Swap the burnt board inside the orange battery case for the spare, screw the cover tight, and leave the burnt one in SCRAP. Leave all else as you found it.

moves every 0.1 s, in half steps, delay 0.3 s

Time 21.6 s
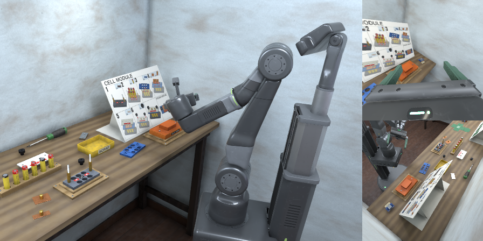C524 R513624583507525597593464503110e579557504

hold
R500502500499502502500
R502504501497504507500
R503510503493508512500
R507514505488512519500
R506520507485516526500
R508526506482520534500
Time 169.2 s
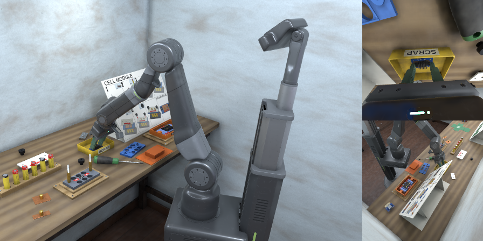C524 R422686580464591522448500415038e494566530

R502488501
R502474501
R504454502
R507438503
R521434506
R534436512
R558450517500502500500
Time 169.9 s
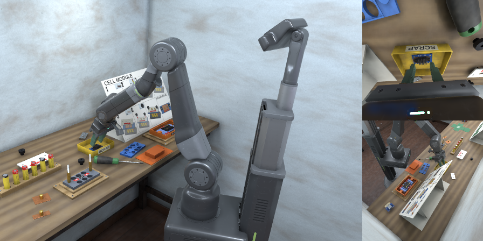C524 R422681581464591522448500415038e498564529

R579468524
R595486537500504500500
R604496547
R602500561501504498500
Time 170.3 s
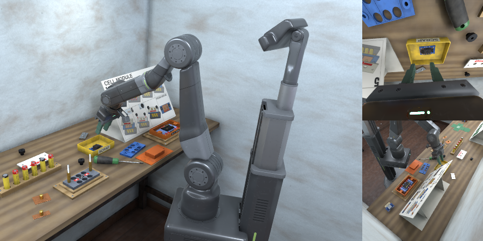C524 R428668583464590522448500415038e511559525

R596500572503506499500
R588500581500506500500
R583500588500504500500
R581500594501504498500
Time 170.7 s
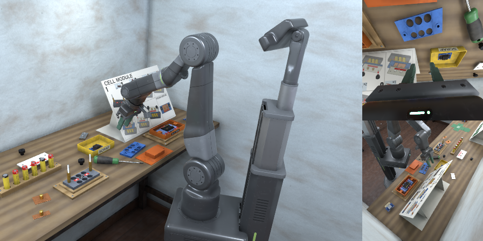C524 R452666594464590523445500416038e522557524

R581500592501504498500
R581500592503506499500
R581500592503506499500
R581500592
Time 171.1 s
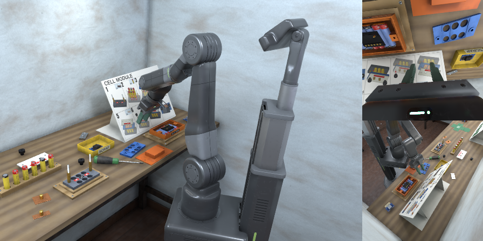C524 R471666613465590524443499418038e524558530

R581500592500504500500
R580498589500506500500
R580498589502506501500
R580498589
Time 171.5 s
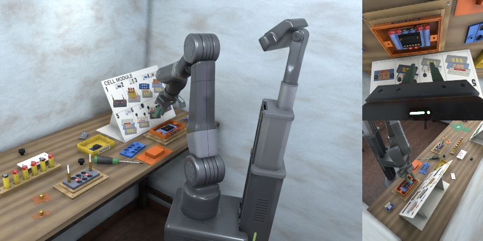C524 R487666630465590526440500420038e524560542

R580500589501504498500
R576506583501506498500
R568512576
R556518560502502501500
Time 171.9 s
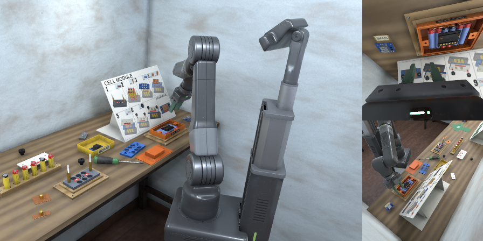C524 R507666654465590527437499422038e528565557

R541524543502502501500
R524522525
R511518511
R504510502
